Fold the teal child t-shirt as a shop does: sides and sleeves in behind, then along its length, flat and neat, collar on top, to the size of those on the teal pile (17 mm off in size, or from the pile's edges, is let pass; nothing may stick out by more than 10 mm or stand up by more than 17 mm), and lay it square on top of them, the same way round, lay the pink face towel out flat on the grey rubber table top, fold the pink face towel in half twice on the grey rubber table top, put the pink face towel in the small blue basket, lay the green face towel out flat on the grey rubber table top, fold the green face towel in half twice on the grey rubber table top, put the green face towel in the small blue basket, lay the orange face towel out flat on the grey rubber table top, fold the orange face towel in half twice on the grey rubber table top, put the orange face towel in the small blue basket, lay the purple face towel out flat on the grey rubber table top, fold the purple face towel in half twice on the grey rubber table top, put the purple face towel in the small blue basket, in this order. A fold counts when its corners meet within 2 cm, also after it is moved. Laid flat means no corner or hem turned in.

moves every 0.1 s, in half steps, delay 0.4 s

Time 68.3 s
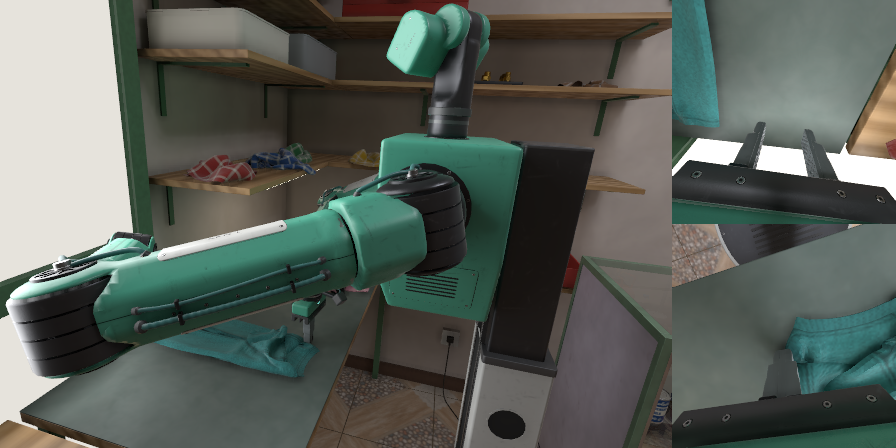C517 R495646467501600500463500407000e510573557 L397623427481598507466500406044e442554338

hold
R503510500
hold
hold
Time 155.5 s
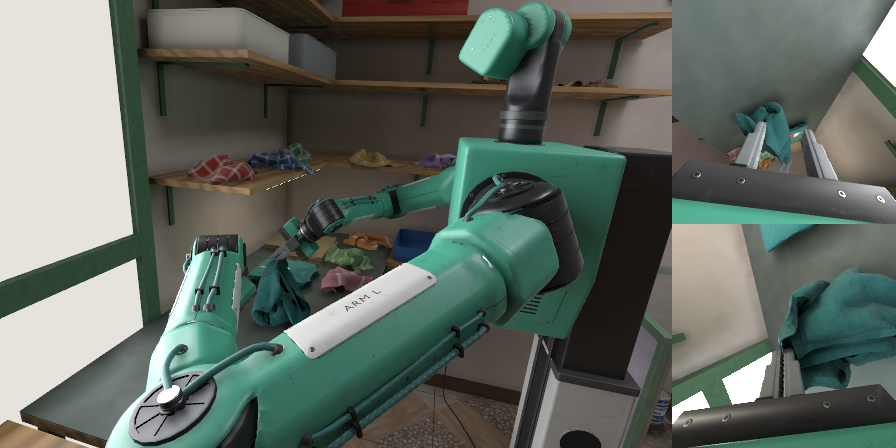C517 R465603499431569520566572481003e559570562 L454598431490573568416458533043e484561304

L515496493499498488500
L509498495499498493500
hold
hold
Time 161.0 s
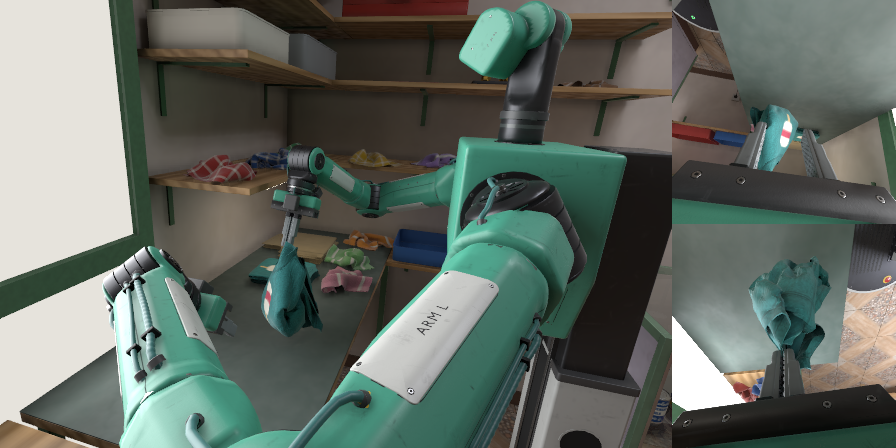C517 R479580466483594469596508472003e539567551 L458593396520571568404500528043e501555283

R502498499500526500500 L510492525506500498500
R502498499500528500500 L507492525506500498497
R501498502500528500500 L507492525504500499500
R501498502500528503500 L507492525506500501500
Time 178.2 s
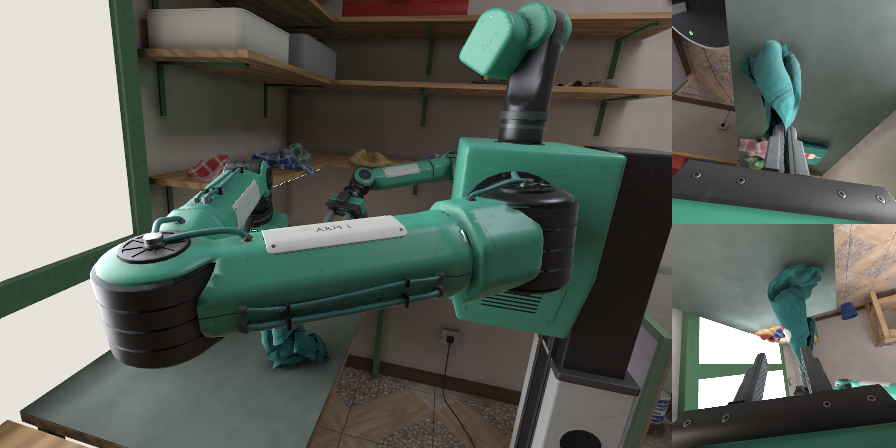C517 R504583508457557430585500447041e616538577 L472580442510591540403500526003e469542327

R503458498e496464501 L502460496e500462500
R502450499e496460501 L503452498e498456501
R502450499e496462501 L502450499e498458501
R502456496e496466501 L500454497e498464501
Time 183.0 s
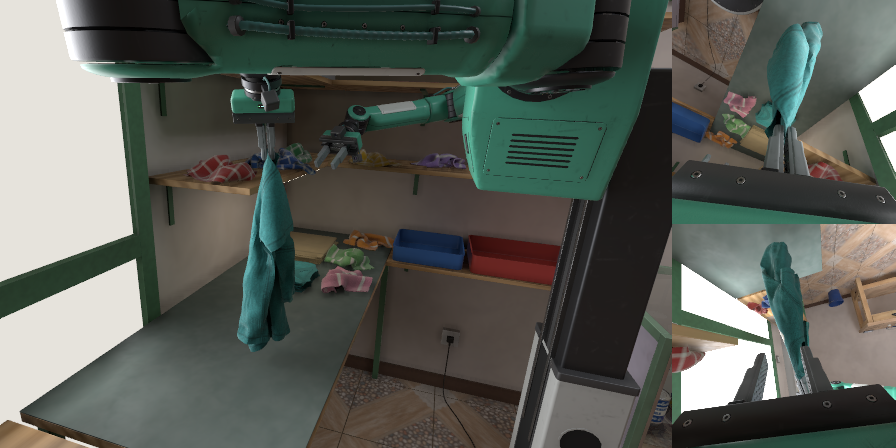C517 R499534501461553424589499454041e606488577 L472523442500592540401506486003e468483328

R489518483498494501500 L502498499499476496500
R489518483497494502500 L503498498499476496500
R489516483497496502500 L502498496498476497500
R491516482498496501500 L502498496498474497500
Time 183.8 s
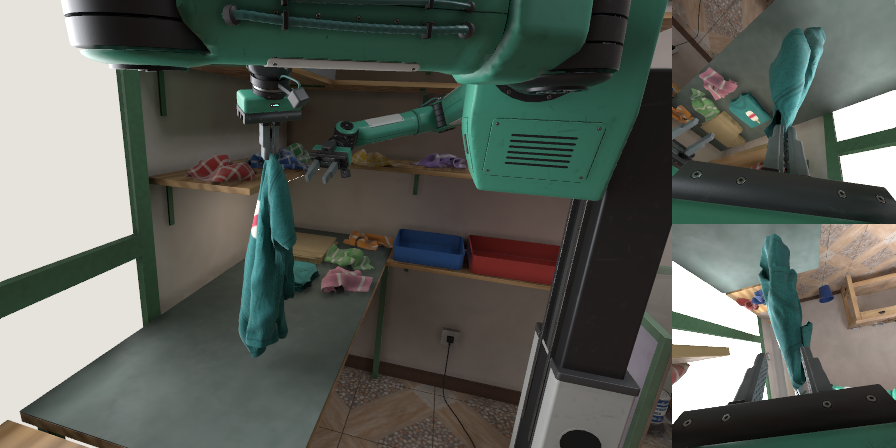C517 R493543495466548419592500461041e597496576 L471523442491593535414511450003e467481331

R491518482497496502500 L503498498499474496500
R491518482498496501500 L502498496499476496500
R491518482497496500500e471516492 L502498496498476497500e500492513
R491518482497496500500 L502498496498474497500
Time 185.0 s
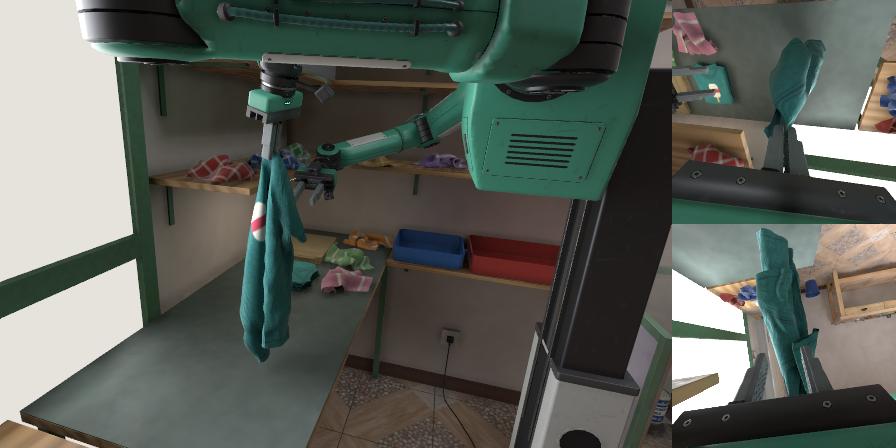C517 R486556485474541413596500471041e583509571 L472523442483596524454514412003e466479338

hold
hold
hold
hold
hold
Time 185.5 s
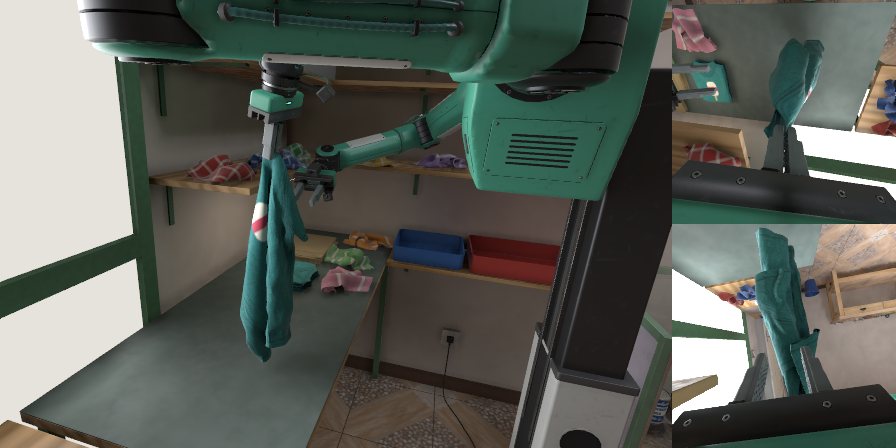C517 R486556485474540412596500472041e583510571 L472523442482596523456514411003e465479338

hold
R505500491500508500500
R511502484500516500500
R516502478500524503500
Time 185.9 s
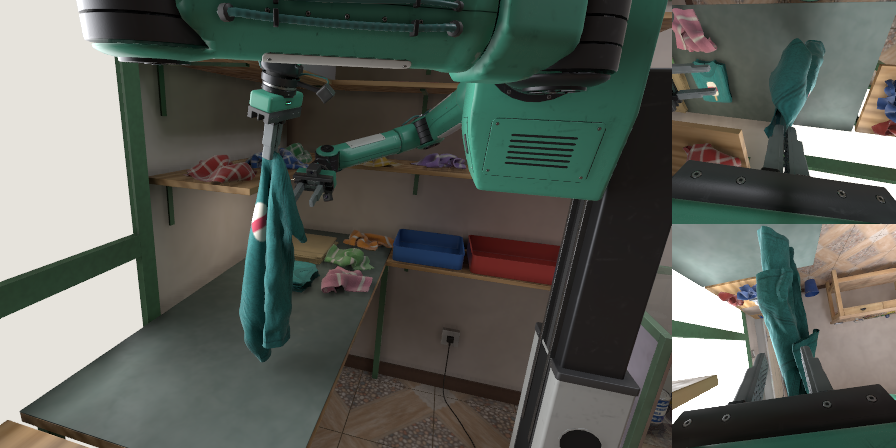C517 R486556485474540412596500472041e583510571 L472523442482596523456514411003e465479338

R518504471500530503500
R521504468498532501500
R519504470498532501500
R514504476498528501500e493472508 L500498497
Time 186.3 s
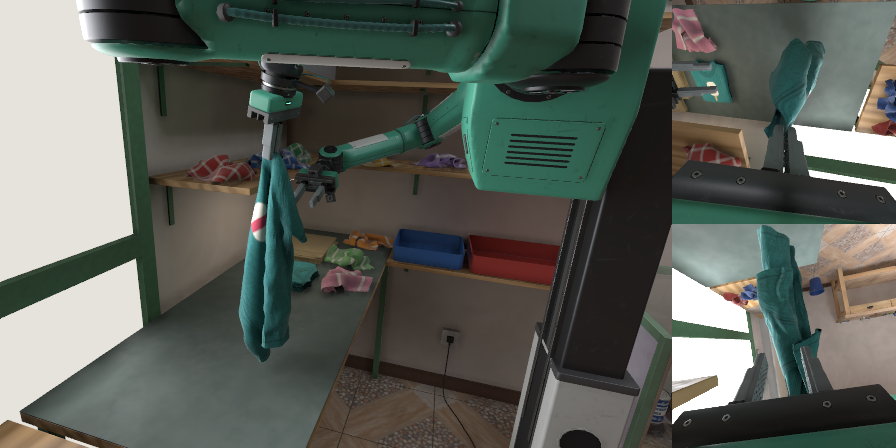C517 R487557483469540414594500466041e585510571 L472523442482596523456514411003e465479338

R511500479498520501500
R510498480498516501500
R513498477497518502500e441438505
R516498478498524504500e426434499
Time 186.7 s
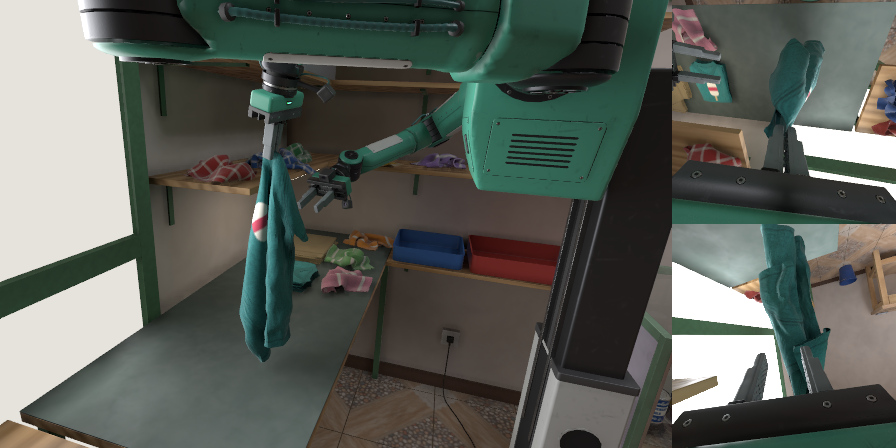C517 R491558478449539423584501445041e590507573 L472523442482596523456514411003e465479338

R518502478500528503500e434458493
R522508476500530500500
R523508474500532500500
R523506474498532501500
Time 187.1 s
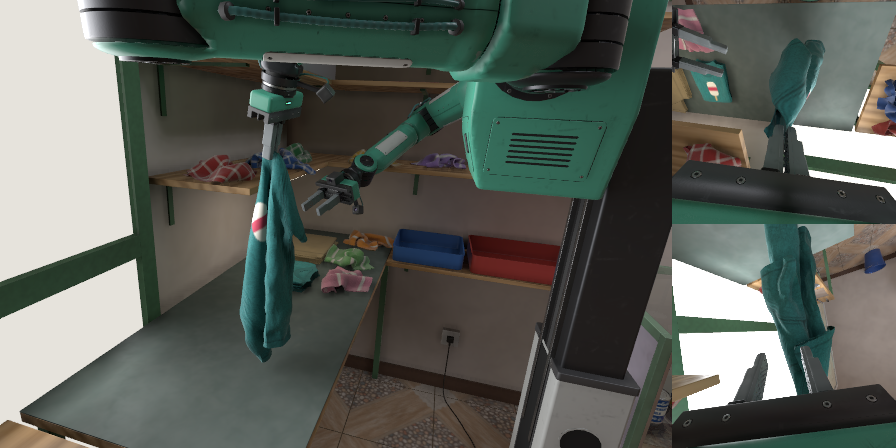C517 R492558474439537430576500435041e582497575 L472523442482596523456514411003e465479338

R523504474498532501500
R517502479498526501500
R512502486500518500500
R507500492
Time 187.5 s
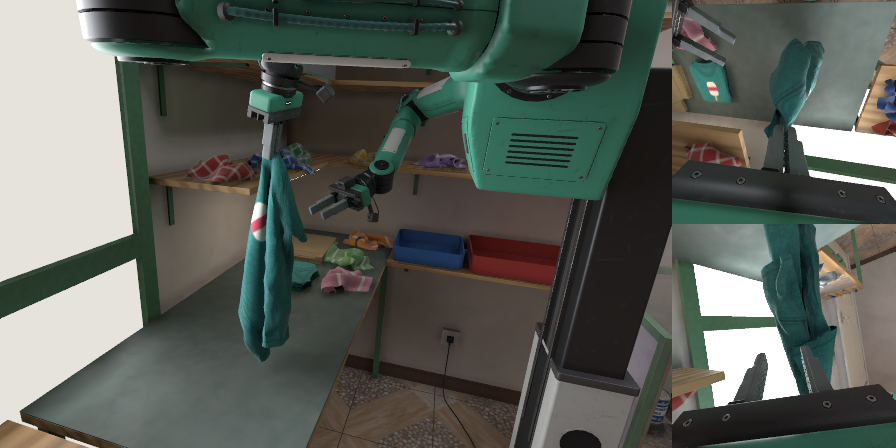C517 R496559470425536444560501420041e570493573 L472523442482596523456514411003e465479338

hold
hold
hold
hold
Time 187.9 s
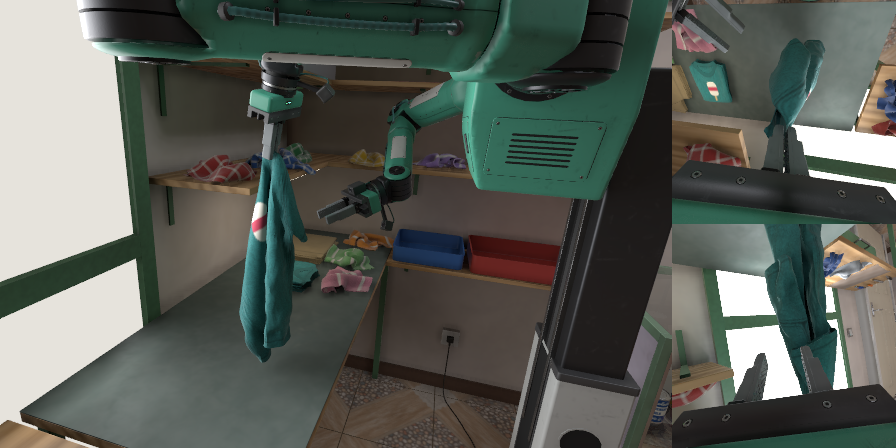C517 R500560465414535462541500409041e564501568 L472523442482596523456514411003e465479338

hold
R502514499
R500530500500496500500
R498546504502492499500
R498558507503492498500e495512494
R498562507502492496500e501518494
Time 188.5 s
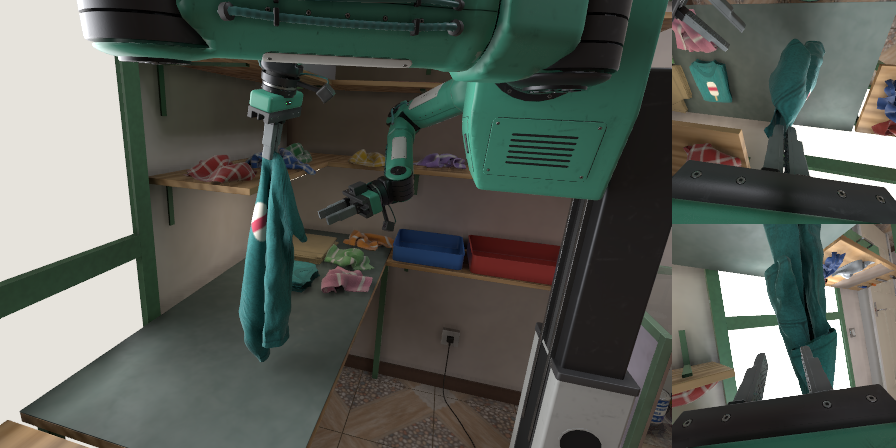C517 R501560465414535462540500408041e563502568 L472523442482596523456514411003e465479338

R496562505500492497500e518532496
R498562507500490497500e516530495
R499562506502490496500e504524492
R496562505503492498500e497524490
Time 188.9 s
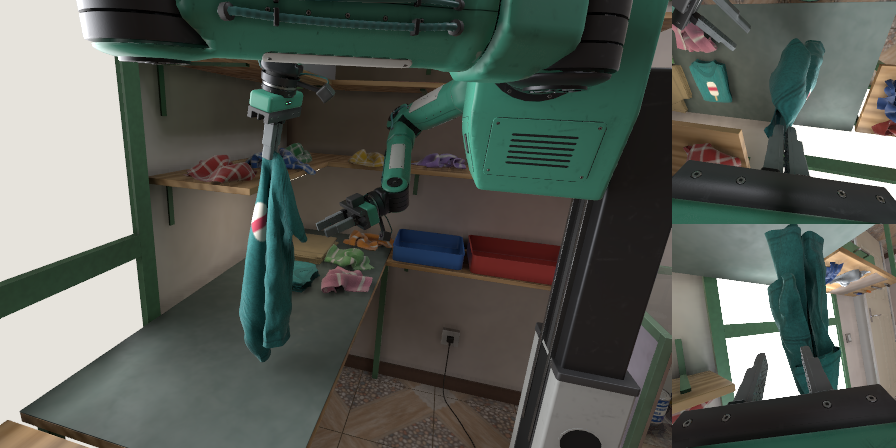C517 R500570466416536459544501410041e563504567 L472523442482596523456514411003e465479338

R496560505503492498500e494522489
R498546504502492499500e493516491
R501532502
R501516502502498499500
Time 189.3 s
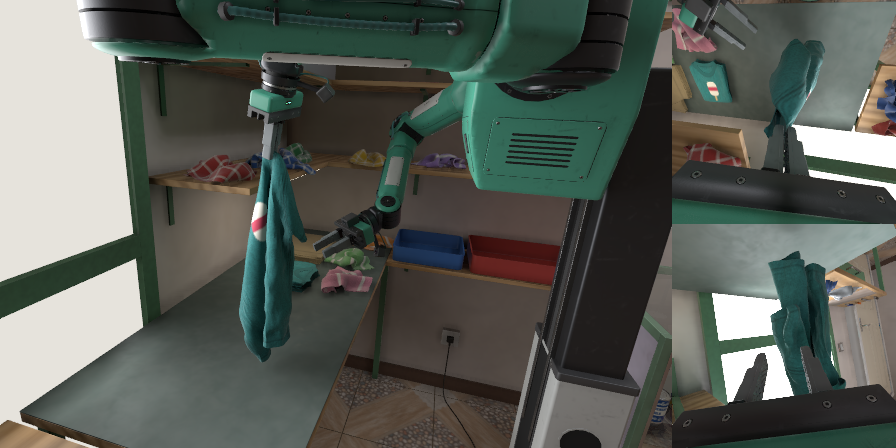C517 R499584467420538453550500414041e566510566 L472523442482596523456514411003e465479338

hold
hold
hold
hold
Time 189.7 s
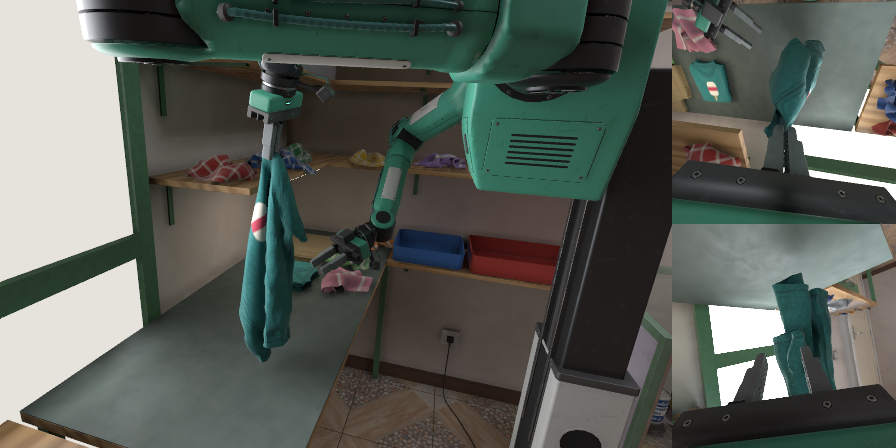C517 R498595468423539450554500416041e565515564 L472523442482596523456514411003e465479338

R497496490498506501500
R492494483498514501500
R486492475500522503500
R482492471500528503503
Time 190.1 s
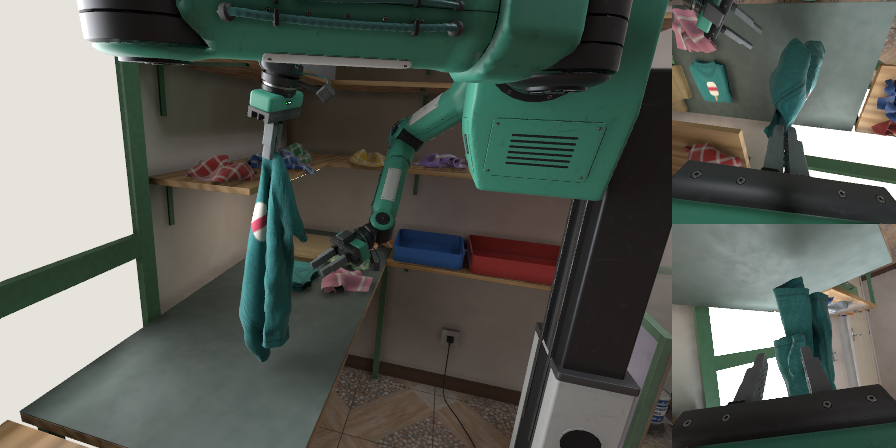C517 R498595468423540450555500416041e565515564 L472523442482596523456514411003e465479338

R482492471500528503500
R485494471500528503500
R483492472500530503500
R483492472500530503504
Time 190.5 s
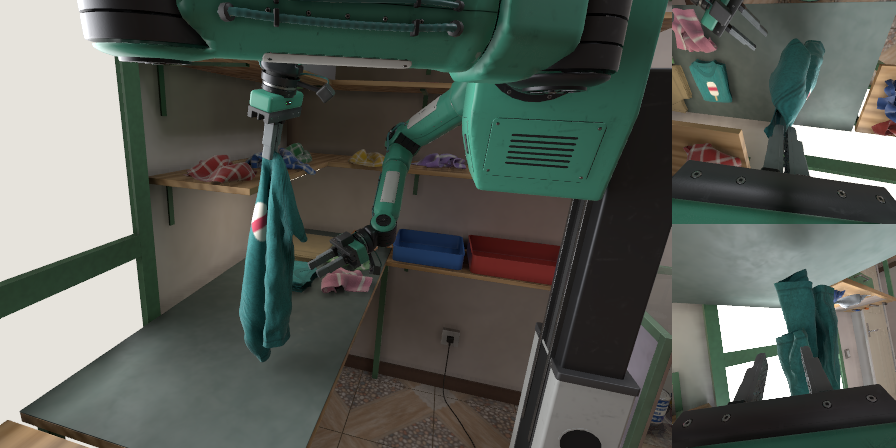C517 R496595466419539457547500412041e562518561 L472523442482596523456514411003e465479338

R485492471500528503500
R485492471498528504500
R485492471498530504500
R486492473500528503500e476540440
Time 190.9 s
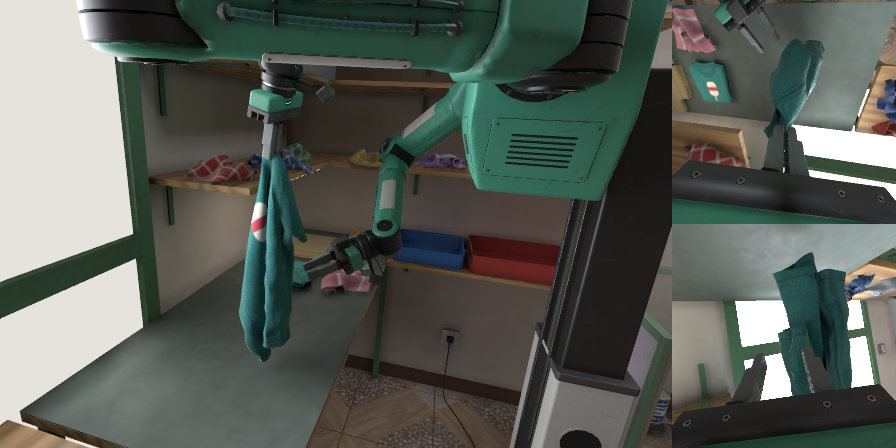C517 R492593460410537476526500403044e557528553 L472523442482596523456514411003e465479338

R490494477500522503500
R493496485500516503500
R499498493
R502496499500502500500
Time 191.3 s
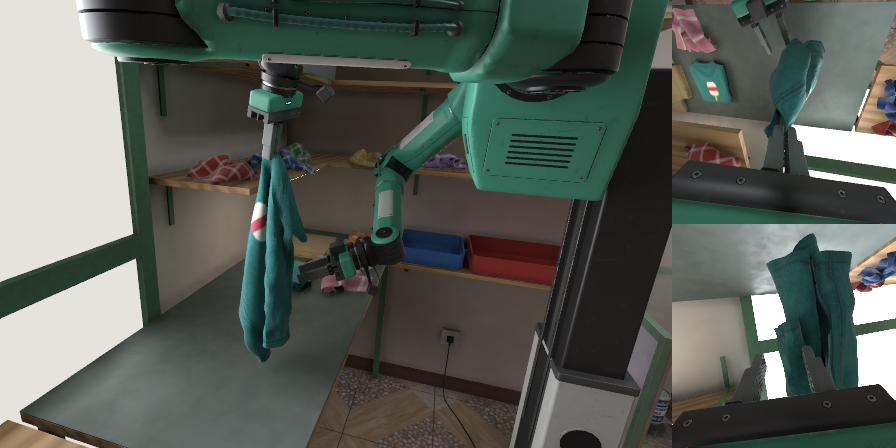C517 R488592454407535496504500400045e553539542 L472523442482596523456514411003e465479338

hold
R503498500
hold
hold
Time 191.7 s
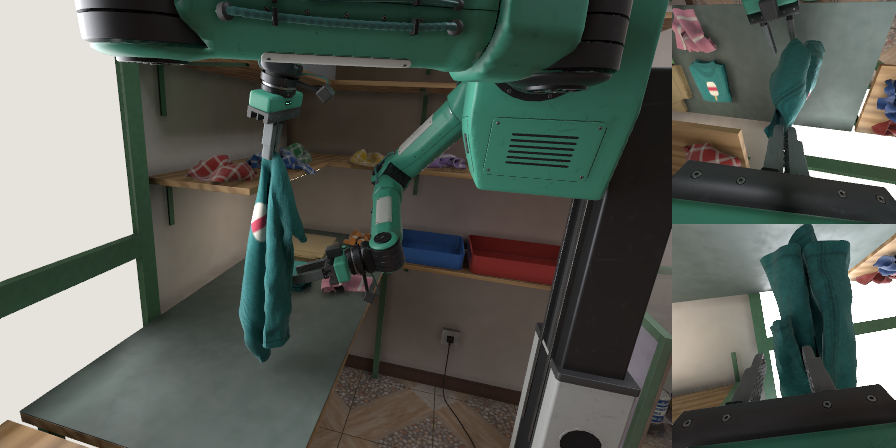C517 R486591450406534507492500400045e550544534 L472523441482596524456514411003e465479338

hold
hold
R501498502
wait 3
R497502500
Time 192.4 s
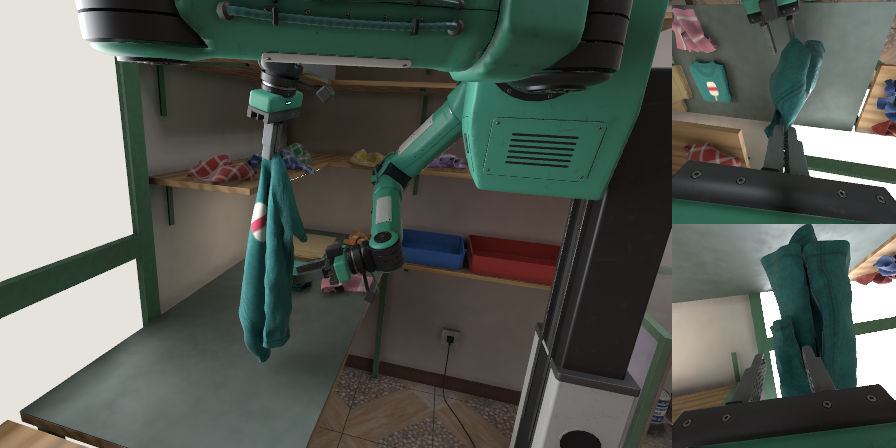C517 R486591450406534507492500400045e550544534 L472523442482596524456514411003e465479338

R490504500
R483504501
R478504502
R478506502
R477506500
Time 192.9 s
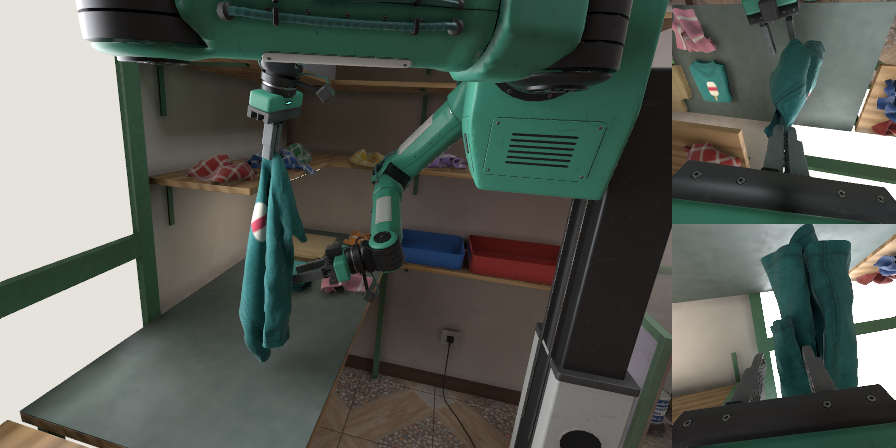C517 R485591450406534507492500400045e550543534 L472523442482596524456514411003e465479338

R476506501
R478506502e484492495
R483504501
R490502500
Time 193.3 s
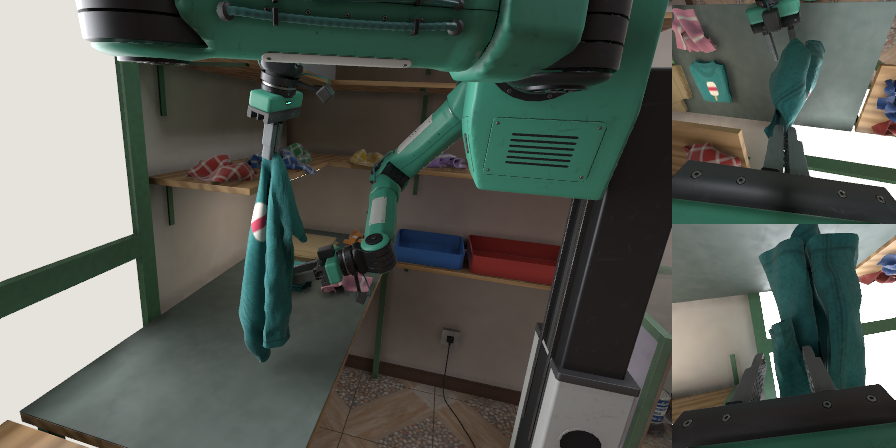C517 R481593451406534507492500400045e549543533 L472523442482596524456514411003e465479338

hold
hold
hold
hold
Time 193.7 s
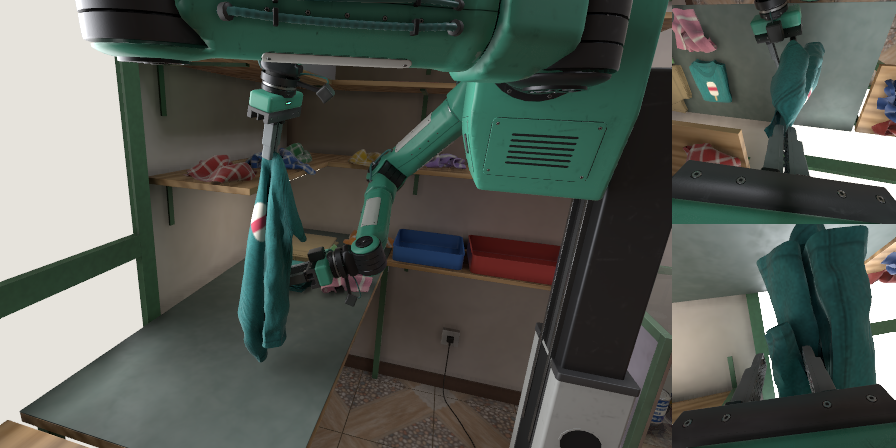C517 R476595451406534507492500400045e546542532 L472523442482596523456514411003e465479338

hold
R500500500
hold
R502498499501500502460
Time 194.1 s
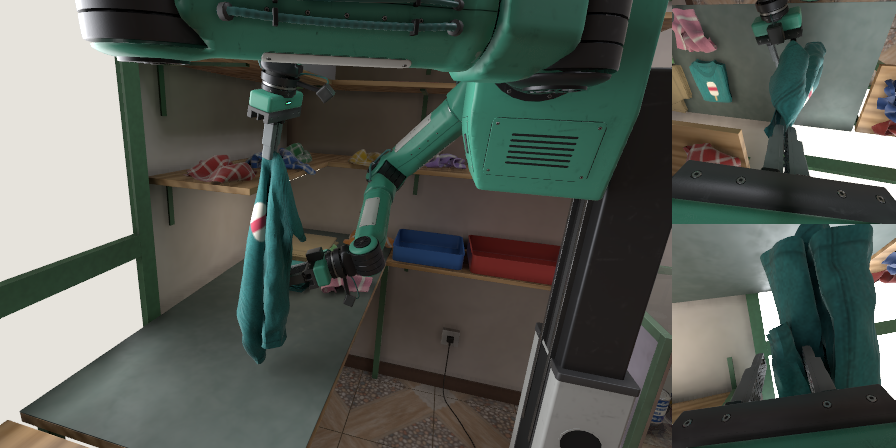C517 R475595451406534507492500400045e546542532 L472523442482596524456514411003e465479338

R503498500501500502460
R503498500500500500490
R503498500500500500495
R502498499500500500491
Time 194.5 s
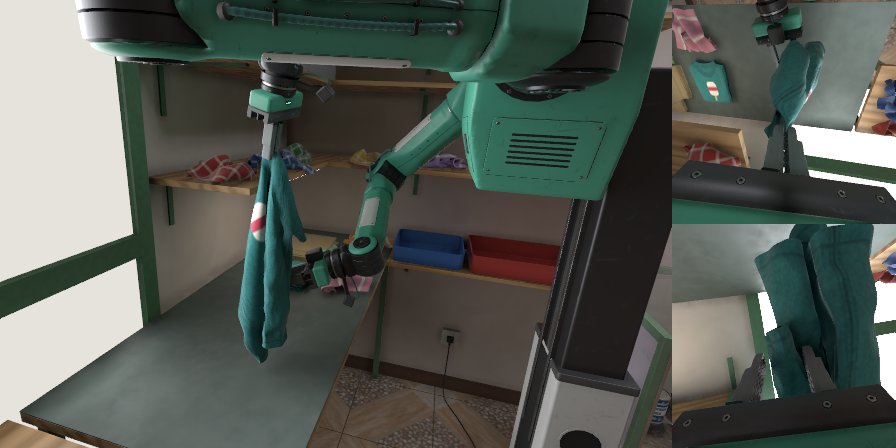C517 R475595451406534507492500400045e546542532 L472523442482596524456514411003e465479338

R502498499500500500495
R502498499500500500495
R503498500
hold
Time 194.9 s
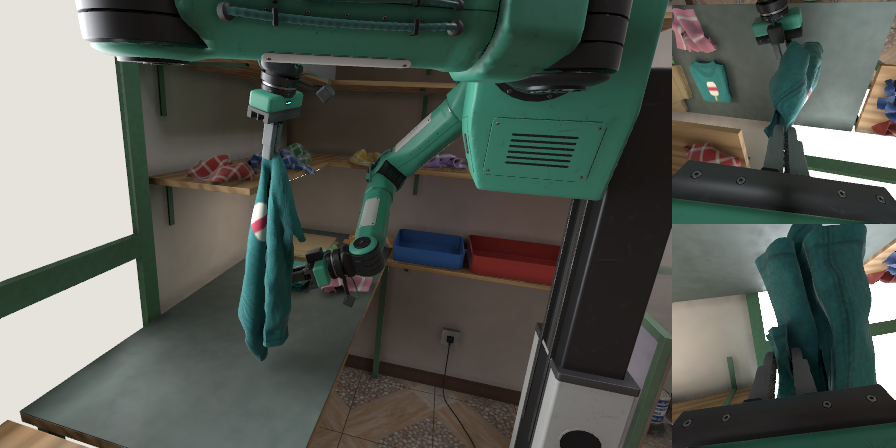C517 R475595451406534507492500400019e546542532 L472523442482596524456514411003e465479338

hold
hold
hold
hold
